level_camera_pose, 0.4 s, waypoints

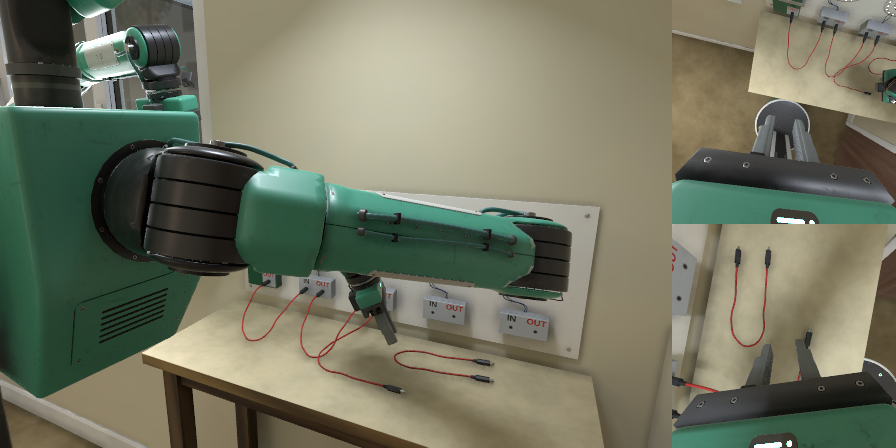R 114 425 806, 43 90 -4, -11 0 -99, 32. L -311 68 847, 7 98 19, 92 1 -40, 26. Camera 532, 0 23 97, 100 0 0
R528606451543590496489500401032 L422517462507598519592501460026

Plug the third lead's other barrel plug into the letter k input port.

R529609443539590484462500408032
